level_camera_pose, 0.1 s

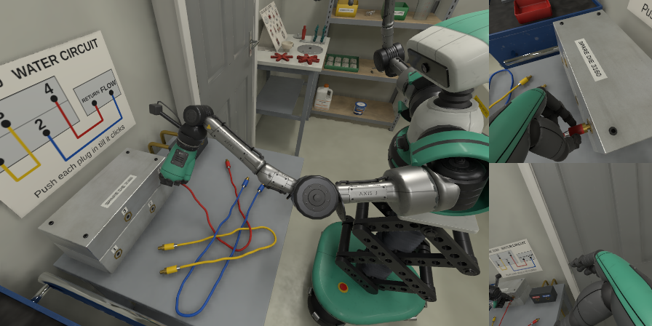R 289 132 930, -55 52 -65, -81 -18 55, 96, tips 15 -12 123, 21 106 124, 4 106 125, -13 107 122, -28 104 102. L -223 499 474, -34 87 34, 28 -25 93, 5, tips 14 -33 124, 16 -59 126, 7 -45 63, -10 -43 56, -22 -42 51. Base. Camera 603, -1 68 73, 100 1 0
R572533483445552435419482555096t500500500i500500500m500500500r500500500l500500500 L444625369466587534528475593005t500500500i500500500m500500500r500500500l500500500 B500500500

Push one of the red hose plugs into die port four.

R572533482 L446625368458583537529473592006t500501500i499498500m500501500r500501499l501500500
